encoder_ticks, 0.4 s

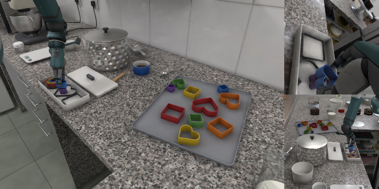R joints -56 72 83 62 169, 294 327 63, -11 5 -99, -43 -90 0, 23, tips 16 20 124, 16 74 125, 6 44 69. Torso joints 906. Base. Camera 190 -519 498, 43 71 -56, 84 -53 -3
1415,2870,2993,2759,3968,23,16,20,124,16,74,125,6,44,69,906,0,0,2048

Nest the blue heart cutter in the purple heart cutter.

1427,2862,3012,2732,3897,9,16,24,124,16,70,124,6,44,69,906,0,0,2048
